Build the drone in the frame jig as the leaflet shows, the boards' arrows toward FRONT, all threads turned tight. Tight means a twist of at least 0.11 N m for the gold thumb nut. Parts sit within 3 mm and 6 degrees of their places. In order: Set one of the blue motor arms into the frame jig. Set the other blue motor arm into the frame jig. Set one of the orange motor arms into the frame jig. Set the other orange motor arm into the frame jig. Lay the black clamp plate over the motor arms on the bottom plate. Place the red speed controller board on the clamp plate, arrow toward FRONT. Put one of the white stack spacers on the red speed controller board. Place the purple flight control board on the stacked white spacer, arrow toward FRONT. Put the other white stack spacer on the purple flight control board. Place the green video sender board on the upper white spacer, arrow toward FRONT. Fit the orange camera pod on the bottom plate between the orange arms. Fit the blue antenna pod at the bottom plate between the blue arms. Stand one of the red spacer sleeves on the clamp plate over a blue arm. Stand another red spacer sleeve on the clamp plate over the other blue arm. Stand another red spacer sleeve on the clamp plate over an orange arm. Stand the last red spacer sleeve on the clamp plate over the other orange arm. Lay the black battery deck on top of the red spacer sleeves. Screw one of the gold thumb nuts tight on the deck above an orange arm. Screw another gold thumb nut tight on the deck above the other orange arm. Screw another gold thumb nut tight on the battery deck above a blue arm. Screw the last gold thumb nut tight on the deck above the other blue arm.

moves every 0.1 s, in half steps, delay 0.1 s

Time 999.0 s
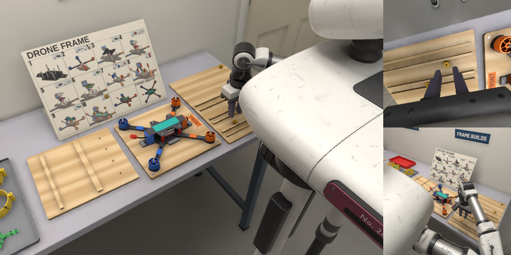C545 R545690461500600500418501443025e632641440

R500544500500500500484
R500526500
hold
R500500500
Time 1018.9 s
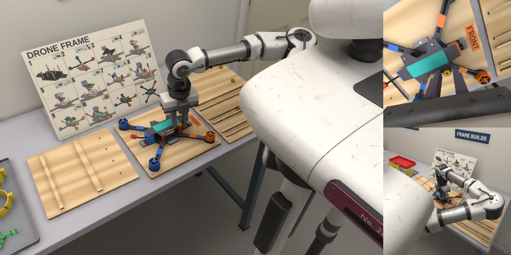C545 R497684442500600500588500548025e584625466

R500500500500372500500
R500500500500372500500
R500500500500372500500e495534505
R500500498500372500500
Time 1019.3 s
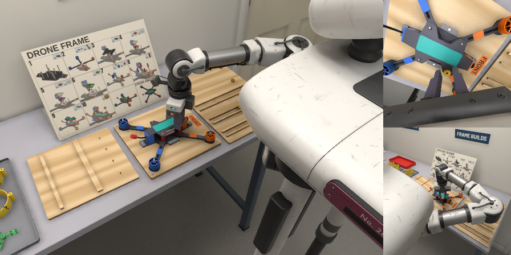C545 R497684442500600500518500598025e584631467

R500500500500374500500
R500500500500372500500
R500500500500372500500
R498500500500372500500e498510502
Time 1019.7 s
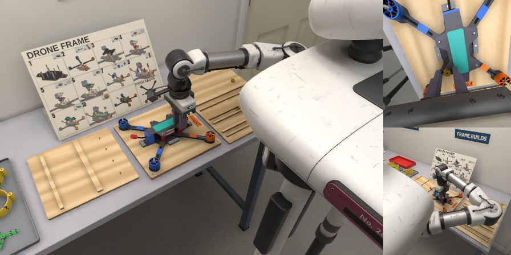C545 R497684442500600500426500568025e583638468

R500500500500372500500e500488498
R500500500500372500500
R500500500500374500500
R500500500500374500500
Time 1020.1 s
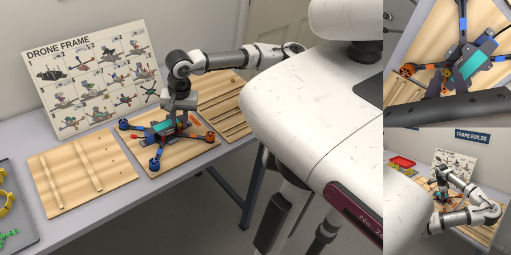C545 R497684442500600500401500485025e583639468

R500500500500372500500e504484499
R500500500500372500500
R500500500500376500484
R500502500500396500500
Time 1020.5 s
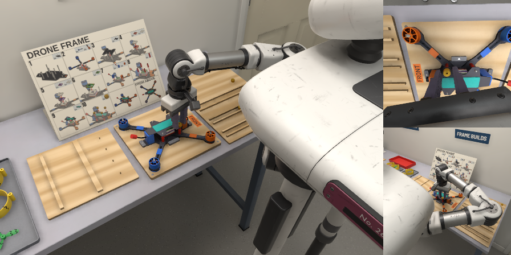C545 R497684442500600500440500420025e583637468

R500500500500424500500
R500500500500458500500
hold
hold
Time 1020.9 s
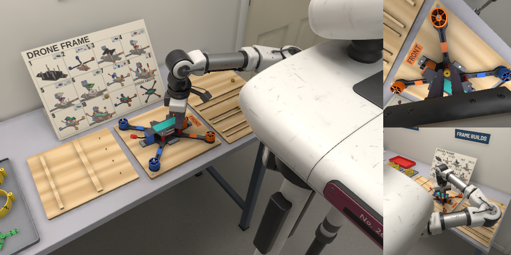C545 R497685442500600500492500400015e583640468

hold
hold
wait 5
R500502500500524500500
R500502500500554500500
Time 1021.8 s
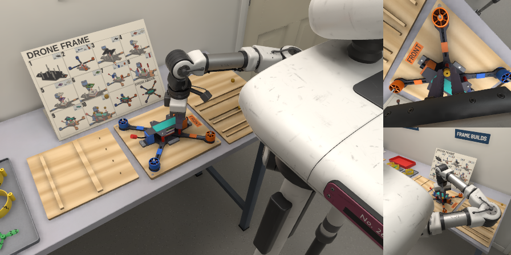C545 R497685442500600500492500400015e583640468

R500502500500588500500
R500502500500610500500
R500502500500624498500
R500502500500628498500
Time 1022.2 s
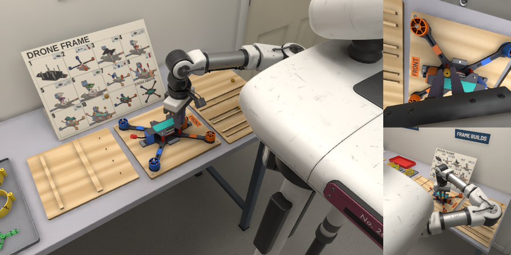C545 R497685442500600500434500425015e583636468

R500502500500628500500
R500502500500628500500
R500502500500628500500
R500502500500628500500
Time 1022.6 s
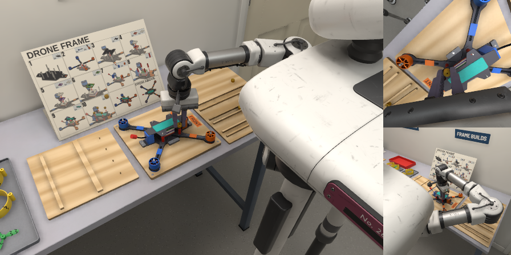C545 R497685442500600500400500494015e584631467

R500502500500628500500
R500502500500628500500
R500502500500628500500
R500502500500628500500
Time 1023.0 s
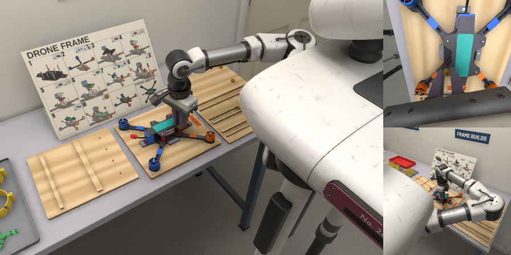C545 R497685442500600500441500581015e584623465

R500502500500628500500e500470492
R500502500500626498500
R500502500500626498500
R500502500500628500500e499488496
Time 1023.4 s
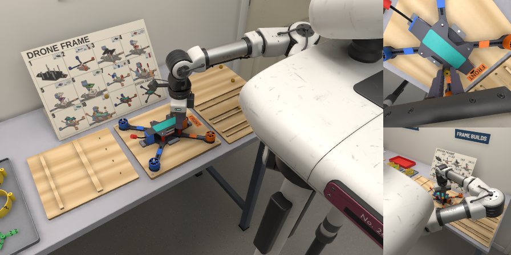C545 R497685442500600500526500597015e584616463

R500502500500628500500e500498498
R500502500500628500500e500500500
R500502500500628500500e498506502
R500502502500628500500
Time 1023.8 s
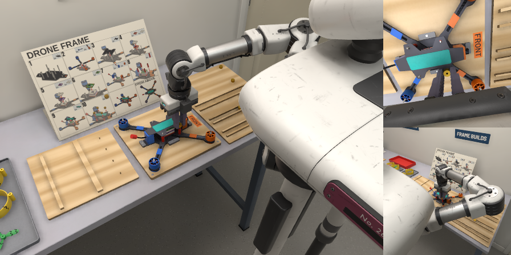C545 R497685442500600500592500540015e584616463

R500502500500628498500e497508504
R500502500500624498500e498502502
R500502500500602500500
R500502500500572500510
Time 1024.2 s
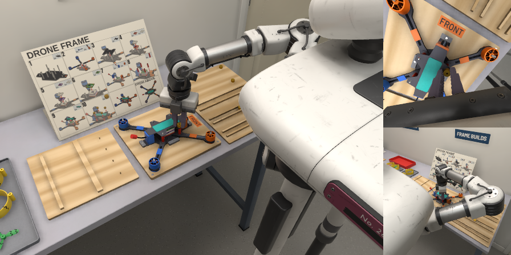C545 R497685442500600500594500465015e584616463

R500502500500518500509
R500500500500466500500
R500500500500420500500e502532511
R500500500500392500500
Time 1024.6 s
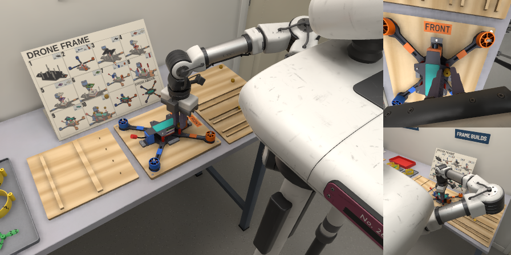C545 R497685442500600500588500453025e584616463

R498500500500378500500
R498500500500376500500
R500500500500376500500
R500500500500376500500
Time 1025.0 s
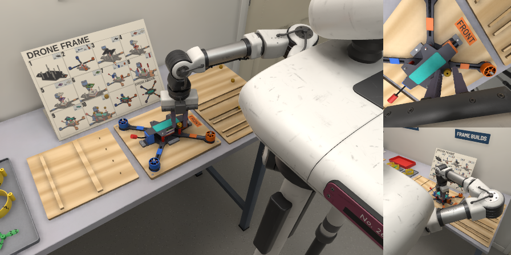C545 R497685442500600500597500524024e584622465

R500500500500378500500e498540510
R500500500500378500500
R500502500500376500500
R500500500500376500500
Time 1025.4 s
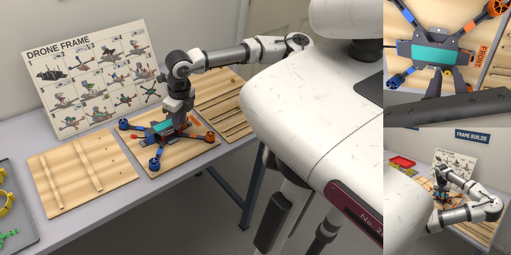C545 R497685442500600500545500589024e584629467

R500500500500376500500
R500500500500378500500
R500500500500376500500
R500500500500376500500e493528503
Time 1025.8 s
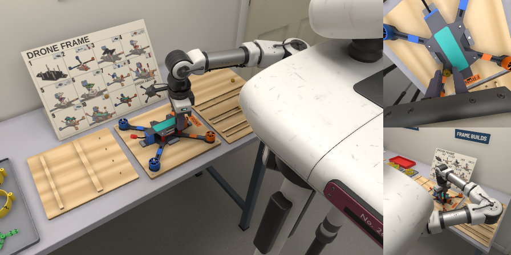C545 R497685442500600500461500592024e583634468

R498500500500376500500
R500500500500378500500
R500500500500378500500e498498500
R500500500500376500500e502486498
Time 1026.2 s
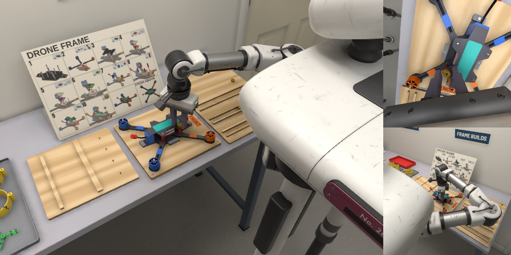C545 R497685442500600500402500520024e583639468

R500500500500376500500
R500502500500376500500
R500500500500378500500
R500500500500378498500e502488500
